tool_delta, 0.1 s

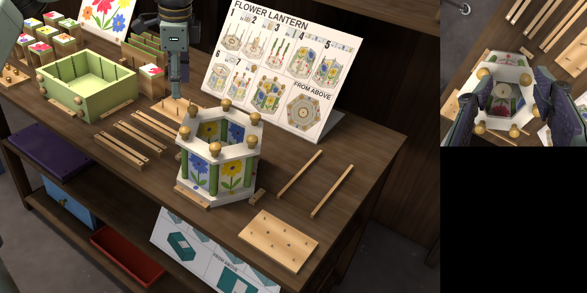R -71 453 751, 1 100 1, 0 -1 100, 54. Camera 701, 3 64 77, 100 -4 0

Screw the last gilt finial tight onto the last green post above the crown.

R524482476501501500506
